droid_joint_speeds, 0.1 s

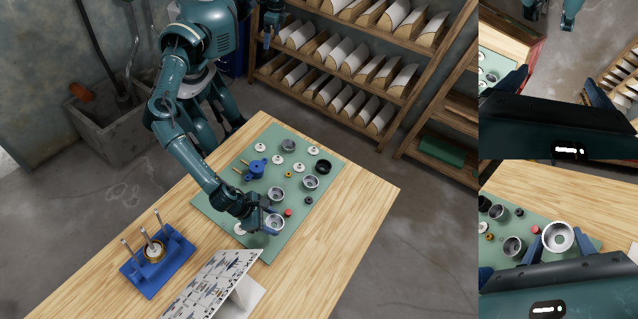R joints 93 74 -118 57 -26 42 -72, 551 -581 94, 68 28 -67, 38 -92 0, 58. L joints 110 35 -77 130 -62 98 -82, 272 98 273, 0 0 -100, 0 100 0, 110. Torso joints 384. Base. Camera 599 -1000 937, -23 56 -79, 91 41 2

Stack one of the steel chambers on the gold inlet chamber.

[0.87, 0.92, 0.01, 0.96, -1.58, 0.11, 1.31, 0.56, -0.01, 0.02, -0.01, -0.01, -0.01, 0.00, -0.03, 0.00, -0.001, 0.000, 0.000, 0.00]
